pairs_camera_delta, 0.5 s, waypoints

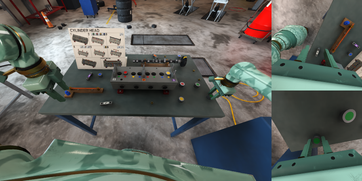R 501 33 596, -1 60 80, 2 -80 60, 31. L -305 11 381, 1 59 81, -19 -79 58, 51. Base. Camera 529, 0 -59 -80

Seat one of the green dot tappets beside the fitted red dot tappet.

R: position x=+0 y=-44 z=-58 grip=-31 | base forward=+0 left=+0 turn_left=+0.0
